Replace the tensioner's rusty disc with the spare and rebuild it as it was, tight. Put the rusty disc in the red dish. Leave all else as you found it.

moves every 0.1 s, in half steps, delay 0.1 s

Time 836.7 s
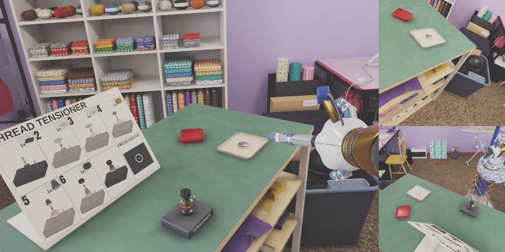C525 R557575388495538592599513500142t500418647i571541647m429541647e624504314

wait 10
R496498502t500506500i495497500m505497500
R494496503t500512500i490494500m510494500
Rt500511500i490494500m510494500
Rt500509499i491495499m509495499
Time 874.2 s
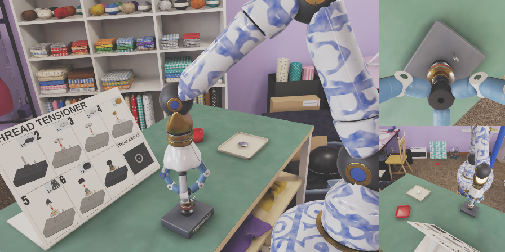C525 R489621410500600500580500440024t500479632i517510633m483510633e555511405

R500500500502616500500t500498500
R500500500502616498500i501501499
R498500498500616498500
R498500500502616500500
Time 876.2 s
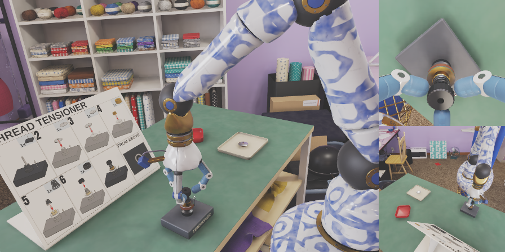C525 R489621411500600500546500589030t500476632i519512633m481511632e550510389

R502500500502608500500
R500500500500568500500
R500500500500522500500
hold
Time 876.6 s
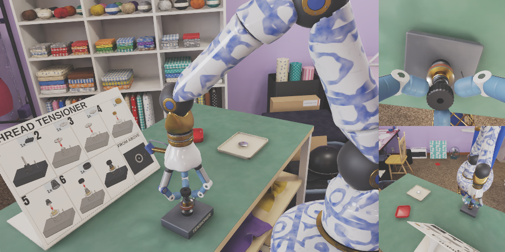C525 R489621411500600500584500554030t500476632i519512633m481511632e550510387

hold
R500498500500496500500t500503500i498498500m502499500
R500498500500490500500t500505500i496497500m504497500
R500500500500472500500i496497500
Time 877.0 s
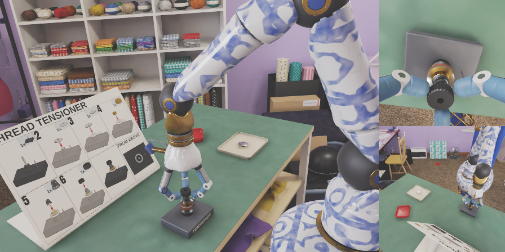C525 R489621411500600500583500556027t500478632i519511633m481511633e550510387

R500500500500450500500t500499500i496497500m504497500
R500500500498422500500t500500499i499499499m502499499
R500500500498400500500t500503498i496497497m504498497
R498500500498390500500t500506497i494496495m507498495
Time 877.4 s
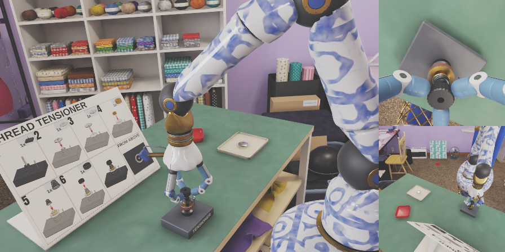C525 R489621411500600500549500587024t500478632i516510633m483509633e550510388

R498500500498388500500i493495495
R498498500498388500500
R500498500498390500500i494494496m506497496
R500498498498390500500i495494496
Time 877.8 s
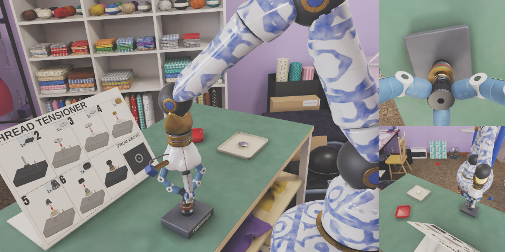C525 R488621411501600500467500594022t500480632i516510632m484509632e550510391

R500498498498388500500
R500498498498388500500
R500498498498390500500
R500498498498388500500
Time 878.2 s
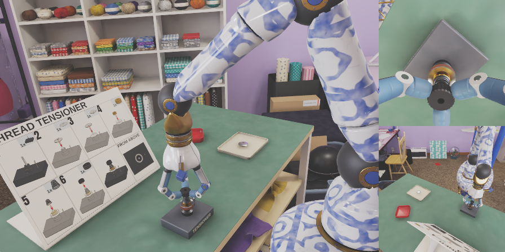C525 R488621410501600500404501527022t500480632i516510632m484509632e551510394

R500498498498388500500
R502498498498388500500
R502498498498390500500
R502498498498390500500
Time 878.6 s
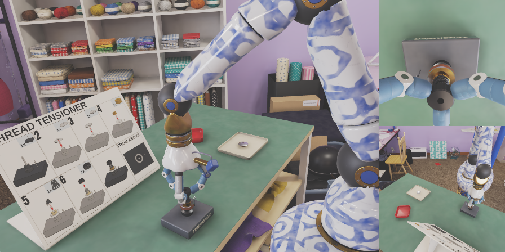C525 R488621410501600500411501455022t500480632i516510632m484509632e552510396

R502498498498388500500
R502498500498388500500
R502498500498388500500
R502496500498388502500
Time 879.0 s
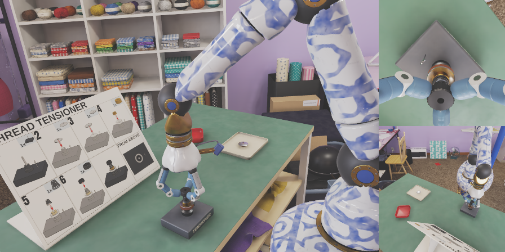C525 R488621410501600500475500403022t500480632i516510632m484508632e553510399

R502496500498388502500
R502494500498388500500
R502494502498388500500i495494496m506498497
R502496502498390500500
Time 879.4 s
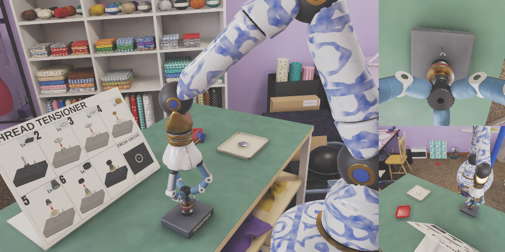C525 R489620410501600500557499418021t500480632i516509632m484508631e554510402

R500498502500398500500
R500498500500436500500
R500500500500478500500
R500500500t500504498i495496497m504499499
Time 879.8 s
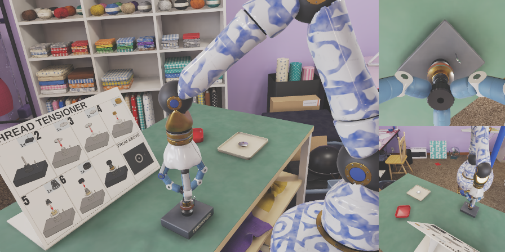C525 R489620410501600500593499464021t500480632i517508632m485509631e555511405

Rt500503498i496496497m503499499
R500496500t500502499i497496498m502499499
R502484500i497497498
R506470503498504500500t500502499i498498498m501500499
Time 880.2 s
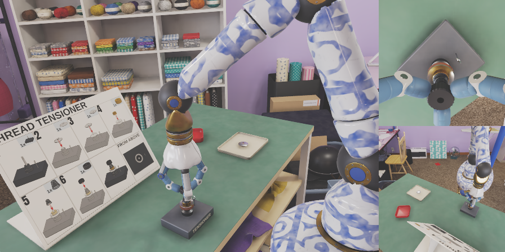C525 R489619410501600500593499464022t500479632i517508632m485509632e555511405

R517470512500522500500i498498499m501500500
R528480523500544500500t500502499
R542492530500562500500
R549500535500572500500
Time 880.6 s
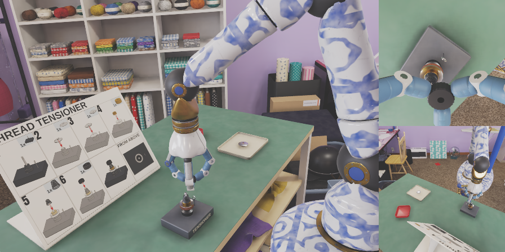C525 R493614414500600500582500443023t500479632i517509633m484510632e560508401

R551502537502576498500i497498498m501499499
R551504537502574498500
R551504537500574498500
R549504535500576500500
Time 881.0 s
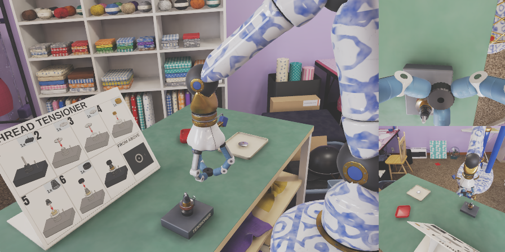C525 R505615422500600500538500408023t500479632i517509632m484509632e566506397

R545508532502576498500
R540514528502572498500
R538530525500558498500
R534548525500544500500
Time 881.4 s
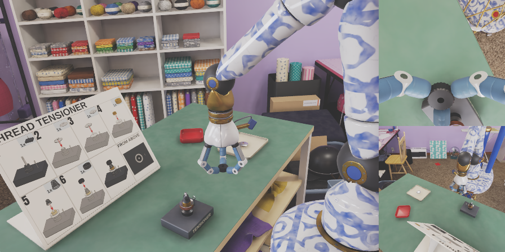C525 R515619430500600499479499402023t500479632i517509632m484509632e569505397

R522572518502524500500
R511590507
R504580500
R502560498500500500500m501499500
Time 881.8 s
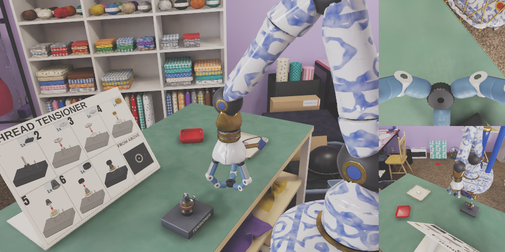C525 R518634432500600500468500405023t500479632i517509632m484509632e564508404

R500536500
R500518500
R500506500
hold
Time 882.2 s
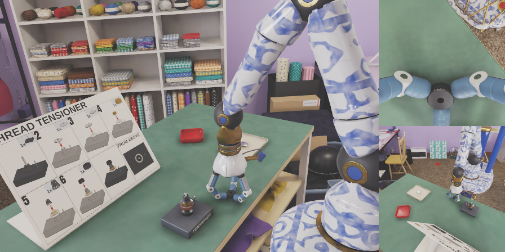C525 R519641432500600500468500405023t500479632i517509632m484509633e559511410

R500500500
hold
Rt500501499i498498499
R500500500500502500500t500501500i499499500m501500500
R500498500500504500500t500499500i501500500m499500500
R500498500500504500500t500499500i501501500m499501500
R500496500500504500500t500498500i502501500m498501500
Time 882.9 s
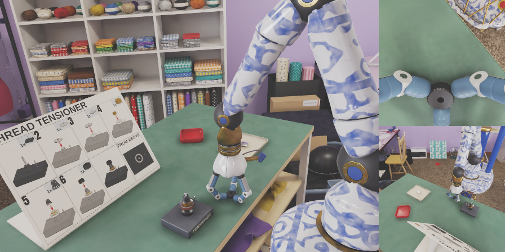C525 R519641432500600500467500406024t500478632i517509633m484509633e558511410

R500482500t500497500i502501500m497502500
R500462500t500494500i505503500m493504500
R498434500500496500500t500493500i507504500m492505500
R492414495500498500500t500495500i506504500
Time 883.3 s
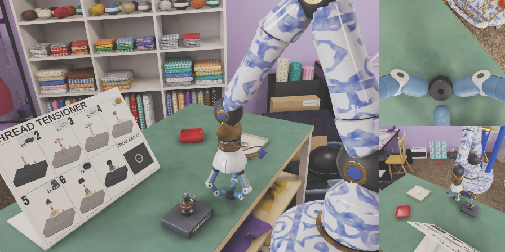C525 R519637432500600500465500406031t500475632i520511633m480511633e561510408

R479414486500510500500
R466428479500524498500
R462450477500546498500
R464470475500566500500
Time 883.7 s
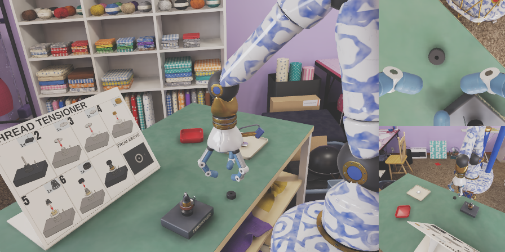C525 R514619429500600500458500409044t500470632i526515633m474515633e568506397

R460482472500576500500
R453488470500578500500
R447492465500578500500
R447492463500576500500
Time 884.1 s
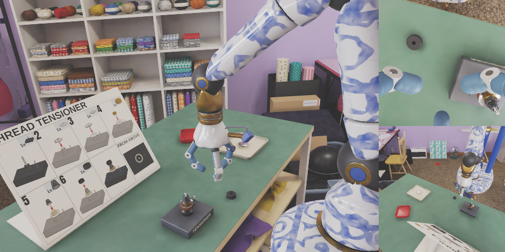C525 R504614422501600500413501450044t500470632i526515633m474515633e565506396

R447490463500578500500
R449492465502576500500
R457500470502570500500
R464508475500560502500
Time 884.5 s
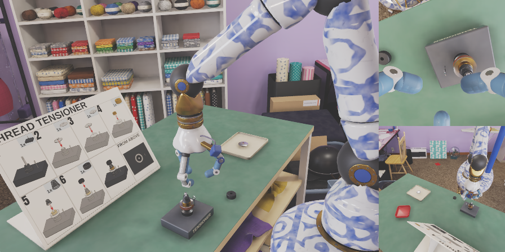C525 R494612415501600500400501499044t500470632i526515633m474515633e560507396

R477520484500536502500
R489530491
R494520497
R498506500
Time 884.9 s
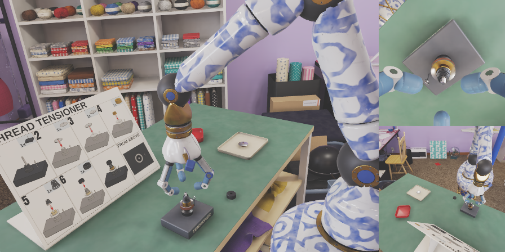C525 R488617411501600500404501528044t500470632i526515633m474515633e554509398

hold
hold
R502510500
R502524498
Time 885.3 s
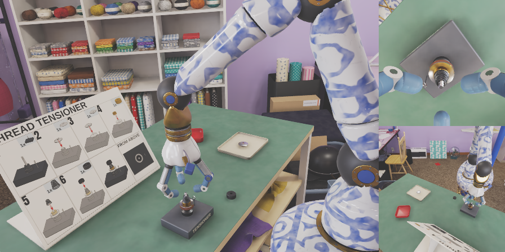C525 R488618411501600500404501527044t500470632i526515633m474515633e554509398

R500534498
R498538500
R500536500
R500528498
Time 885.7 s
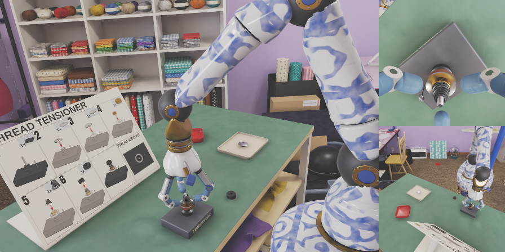C525 R488625410501600500404501527044t500470632i526515633m474515633e550511399

R500514498
hold
hold
Rt500501500i497499500m503498500
Rt500503500i495497500m505497500
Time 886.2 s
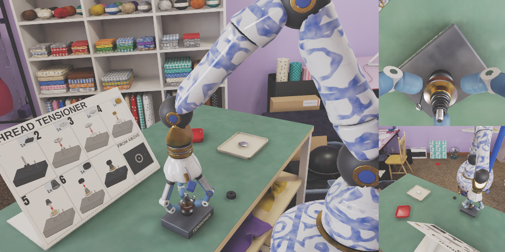C525 R488628410501600500404501527044t500470632i526515633m474515633e548512400

hold
Rt500506501i496497500m505497500
Ri495497500m505497500
Rt500504500m505497500
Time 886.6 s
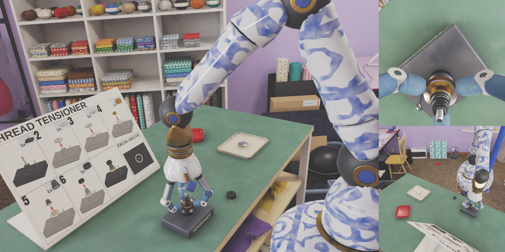C525 R488628410501600500404501527031t500475633i520511633m480511633e548512400

Rt500500499i495498500m500500499
Rt500500499i498499499m502499499
Rt500502498i496498497m505497497
Rt500501499i498499498m504498498
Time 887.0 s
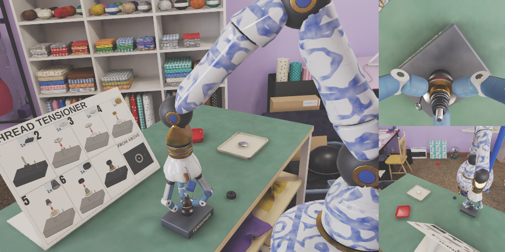C525 R488628410501600500404501527029t500476632i518510633m480511633e548512400

hold
hold
R502490500
R500478500
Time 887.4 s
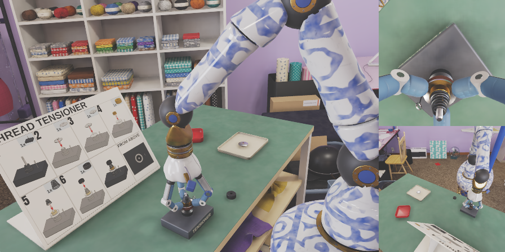C525 R488627410501600500404501527028t500476632i518510632m482511632e549512400

R500466500m502498499
R500456500i499500499
R500452500i499500500
R500456502m501499499
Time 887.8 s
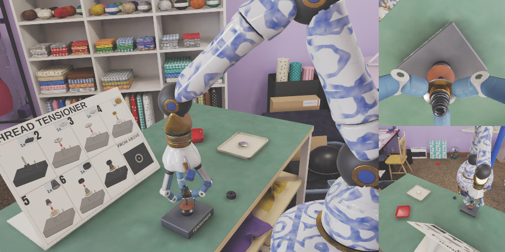C525 R488620410500600500404500527028t500476632i518510632m482511632e552510398

R503464512
R508472523
R515482539
R519492554m501499500
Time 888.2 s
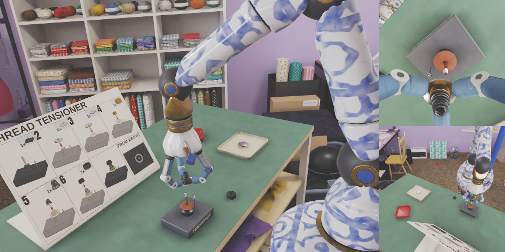C525 R490612415500600500404500527028t500476632i518510632m482511632e557508397

R522502564
R526508573i500499499
R527518577
R527526577
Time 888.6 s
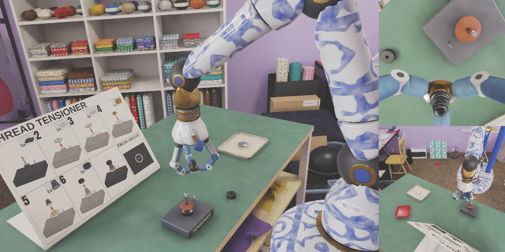C525 R494613429500600500404501527028t500476632i518510632m482511633e558509400

R524540568e492514541
R523554558
R516568544
R512574527
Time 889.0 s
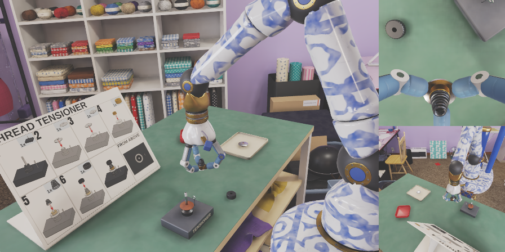C525 R499624443501600500404501527028t500476632i518510632m482511633e556512409

R505572512
R502564504
R500544500
R500524498
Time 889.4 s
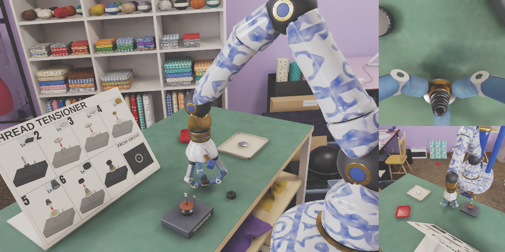C525 R500639446501600500404501527028t500476632i518510632m482511633e549517417

hold
R500502500
R500500500
hold
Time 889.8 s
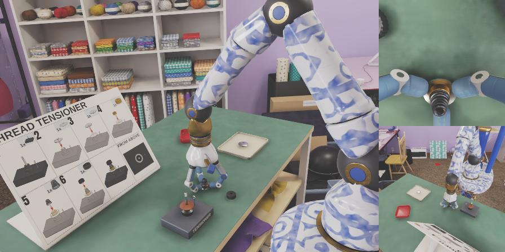C525 R500641446501600500404501527028t500476632i518510632m482510633e548519418

Rt500500501
R500500500500502500500t500500501
R500500500500504500500t500499500i501500500m499500500
R500500500500506500500i501501500m499501500
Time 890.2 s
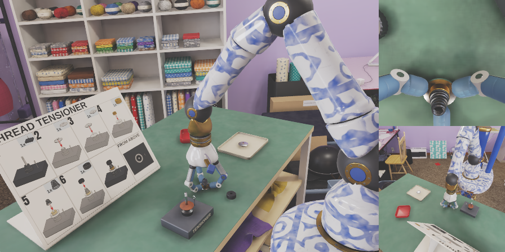C525 R500641446501600500404501529028t500475633i518510632m482510632e547519417

Rt500498499i502502500m498501500
R500500500500504500500t500497500i503502500m497502500
R500496500500504500500t500494500i506504500m493504500
R500484500t500496500i506504500
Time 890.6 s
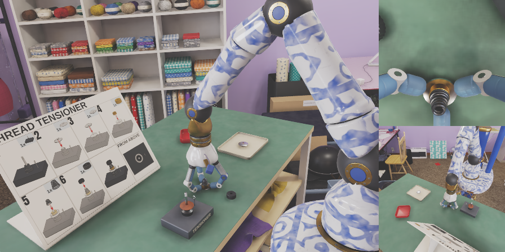C525 R500641446501600500405501532035t500472632i522512632m478512633e547518417

R500468500t500498500
R500442498498496500500
R498420496498494500500i501501501
R492414479500494500500
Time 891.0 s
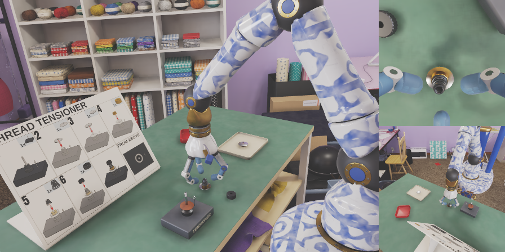C525 R500631446501600500405501530044t500470632i526515632m474515633e551516414

R483420460500496500500
R477440438
R473460421
R470476411
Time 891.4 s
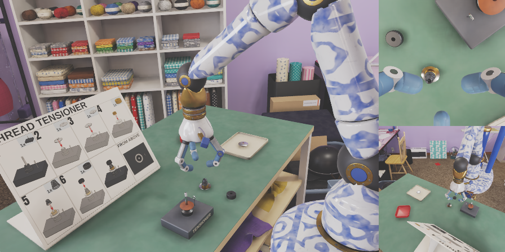C525 R496616435500600500404500528044t500470632i526515633m474515633e557510405

R468486409500498500500
R468496413
R471506423
R482518452
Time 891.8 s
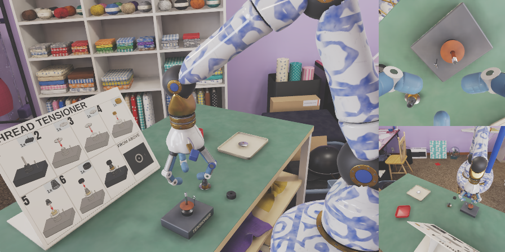C525 R490613415500600500404500527044t500470632i526515633m474515633e557508398

R494526481
R500518496
hold
hold
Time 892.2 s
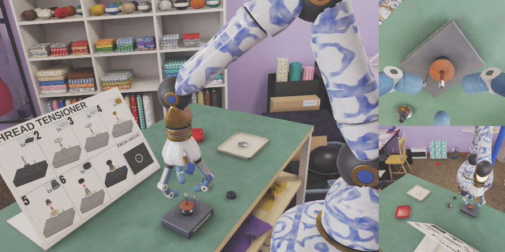C525 R488617411500600500404500527044t500470632i526515633m474515633e554509398

hold
R498514500
R498528500
R498540500
R500546498
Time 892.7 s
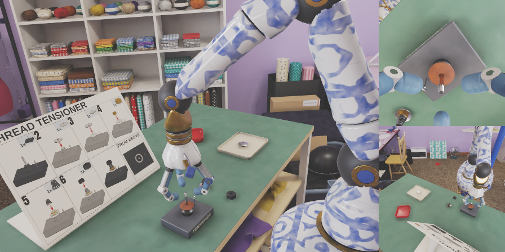C525 R488620411500600500404500527044t500470632i526515633m474515633e553510399

R500542498
R500532500
R500518500
hold
